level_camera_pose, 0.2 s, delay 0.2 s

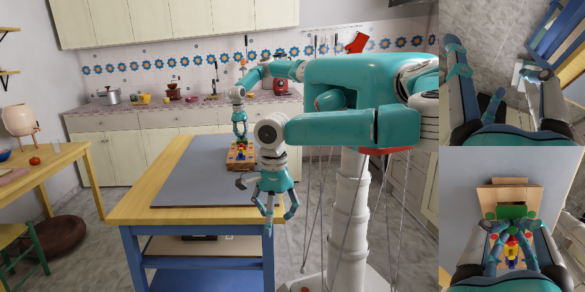R 76 419 1314, 5 100 -6, 62 -7 -78, 15, tips 0 -14 123, 14 0 123, 0 14 123, -14 0 123. L 103 388 565, 0 100 0, -93 1 36, 38, tips 0 25 123, 92 0 112, 0 -26 123, -96 0 109. Base. Camera 518, -3 34 94, 100 9 0
R519605579505600494562493422015t500500500i500500500m500500500r500500500 L526597391500600500407501536038t500500500i500500500m500500500r500500500 B500500500

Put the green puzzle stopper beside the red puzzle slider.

R519606579505600495562493421000t500517490i477501486m500475484r523501486 Li504500496
